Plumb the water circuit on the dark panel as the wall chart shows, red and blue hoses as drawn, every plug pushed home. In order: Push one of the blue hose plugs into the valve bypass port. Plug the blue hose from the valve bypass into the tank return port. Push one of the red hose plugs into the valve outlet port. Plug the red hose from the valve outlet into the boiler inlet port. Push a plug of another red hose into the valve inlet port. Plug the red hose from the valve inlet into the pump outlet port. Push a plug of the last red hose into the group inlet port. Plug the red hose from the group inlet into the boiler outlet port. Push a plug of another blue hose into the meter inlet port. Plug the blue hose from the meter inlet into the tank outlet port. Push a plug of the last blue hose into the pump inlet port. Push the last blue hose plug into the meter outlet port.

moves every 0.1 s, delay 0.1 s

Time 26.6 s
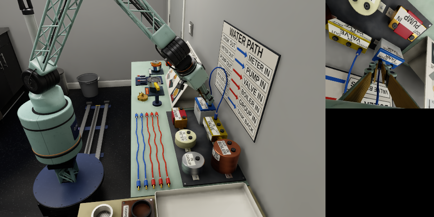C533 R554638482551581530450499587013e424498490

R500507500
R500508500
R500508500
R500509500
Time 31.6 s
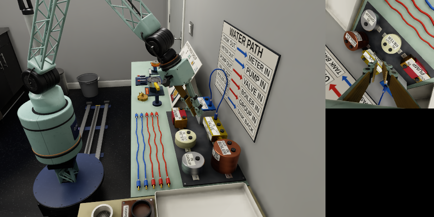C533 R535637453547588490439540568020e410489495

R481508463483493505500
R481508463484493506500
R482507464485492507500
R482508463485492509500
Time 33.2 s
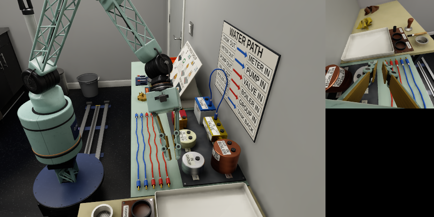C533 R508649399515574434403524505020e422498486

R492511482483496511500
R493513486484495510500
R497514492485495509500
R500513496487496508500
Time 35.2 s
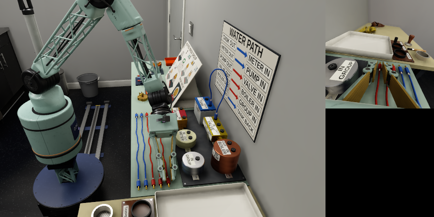C533 R504668392510550414401500488020e446519483

hold
hold
R500500500500500500480
hold
hold
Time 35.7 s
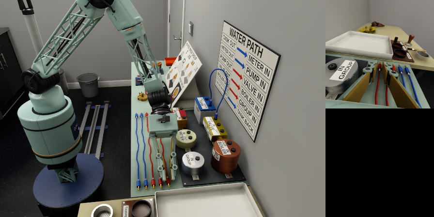C533 R504668392510550414401500488020e446519483

hold
hold
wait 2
R500497500
R500493500
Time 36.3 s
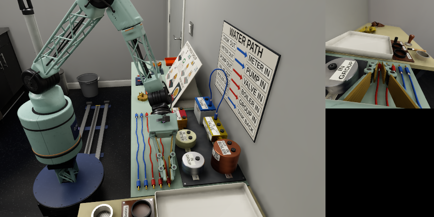C533 R504668392510550414401500488013e446519483

R500488500501501500500
R501485500502503499500
R502484501505505497500
R503485502507506495500
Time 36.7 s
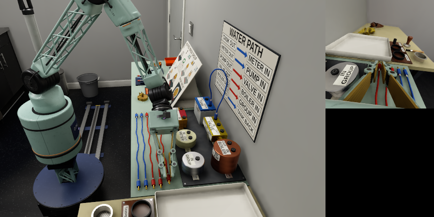C533 R504662392509552415400501491013e443516484

R504487503509508493500
R506491505511509492500
R507492506512510491500
R506492506512509490500
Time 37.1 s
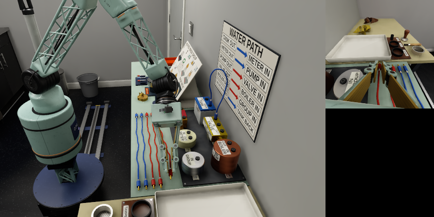C533 R506657393504562422401512504013e437511485

R506492506513509489500
R507492506513508489500
R507491507513508489500
R507492507513508488500
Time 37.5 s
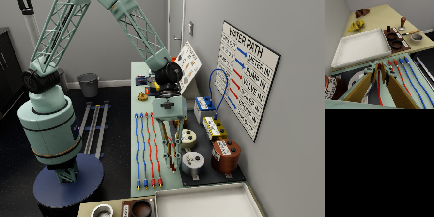C533 R509654396505575433405525521013e431506484

R507492508512508488500
R507492508512507488500
R508492509512507488500
R507490509512508487500
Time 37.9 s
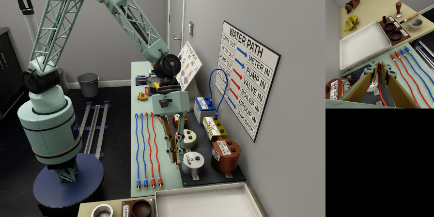C533 R512651400511583446414536537013e425501483

R508491509512508487500
R509491509512508488500
R510491510512508488500
R510491512512508487500
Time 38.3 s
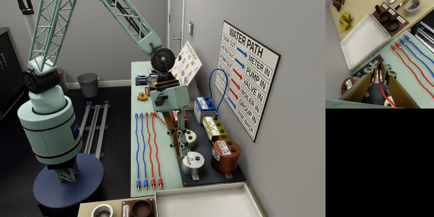C533 R516646404521588458427543554013e418497481

R510491513511508487500
R511490513511508487500
R513489514511508488500
R514489515511509488500
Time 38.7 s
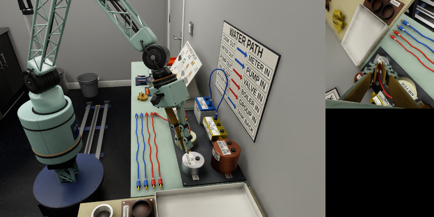C533 R521642409533589468444546569013e413494481

R516489517511509488500
R517489519511509488500
R520488521512509489500
R523489523512509490500
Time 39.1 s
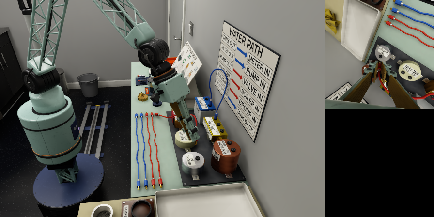C533 R528637416544587476463542583013e410492482

R528490525513508491500
R533490527515507492500
R538491527516504494500
R542493526517501496500
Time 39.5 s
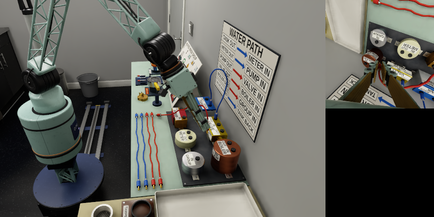C533 R541632426551585486478529593013e411492484

R541498523517498498500
R536504519516495500500
R525509514514494501500
R515512509511494501500
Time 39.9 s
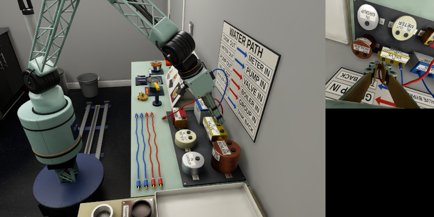C533 R557631435551586505476508597013e421500479

R506511504508496501500
R501510501505498502500
hold
hold
